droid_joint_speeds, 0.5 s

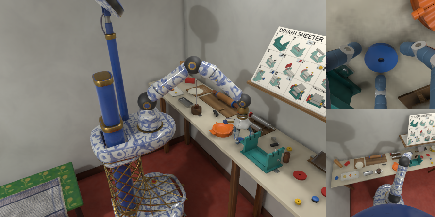R joints 21 46 -20 86 19 50 -77, 506 -296 17, 2 0 -100, 86 50 1, 60, tips 0 -38 146, 33 19 147, -33 19 147. Torso joints 478. Base. Camera -276 -1253 945, 28 81 -51, 93 -36 -7

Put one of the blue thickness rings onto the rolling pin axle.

[0.00, 0.02, 0.01, 0.00, 0.00, -0.01, 0.00, 0.64, 0.000, 0.010, 0.000, -0.009, -0.006, 0.000, 0.007, -0.006, 0.000, 0.000, 0.000, 0.000, 0.000]
